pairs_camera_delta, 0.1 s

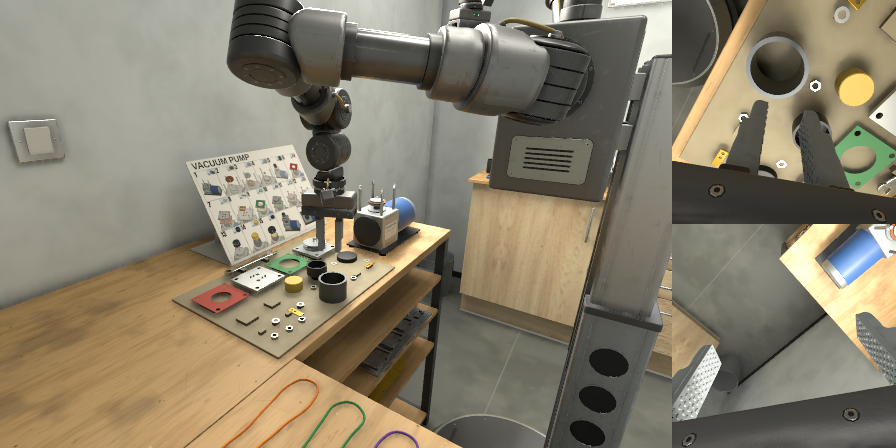R 376 -482 1080, -1 94 34, -91 13 -39, 110. L -14 47 821, 0 94 34, -97 -8 24, 27. Base. Camera 444, 0 -94 -34

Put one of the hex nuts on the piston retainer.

R: position x=+0 y=+0 z=+0 rotation rx=+0.1 ry=+0.0 rz=+0.0 | L: position x=-26 y=+45 z=-44 rotation rx=+0.0 ry=-4.0 rz=-1.4 | base forward=+0 left=+0 turn_left=+0.0
